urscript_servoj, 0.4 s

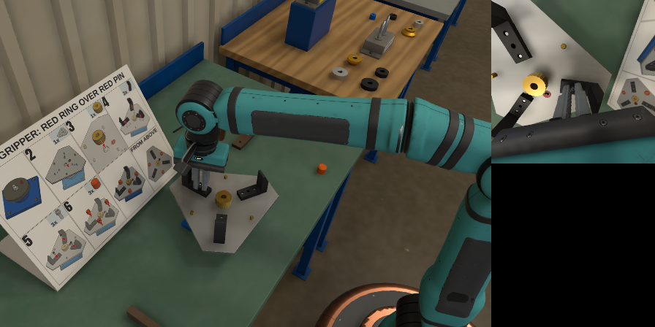R joints -38 3 99 0 78 82, 556 381 92, 0 1 -100, 70 71 1, 9. Base. Camera 4 715 832, 54 -45 -72, -57 -82 8
servoj([-0.6566, 0.0477, 1.7204, 0.0009, 1.3634, 1.4387])
rq_move(235)
set_base([0.000, 0.000, 0.0000])

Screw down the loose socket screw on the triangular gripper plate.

servoj([-0.6559, 0.0503, 1.7185, 0.0048, 1.3675, 2.3336])
rq_move(242)
set_base([0.000, 0.000, 0.0001])
